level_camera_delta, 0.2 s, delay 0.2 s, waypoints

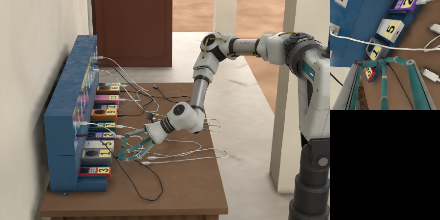R -165 989 1812, -82 58 -2, 58 82 1, 0, tips 0 -2 196, 8 2 199, -9 2 198. Base. Camera 1052, 0 40 91, 100 0 0

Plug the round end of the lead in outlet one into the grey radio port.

R489498500500500500529t500516493i470485485m530486485 B500500500
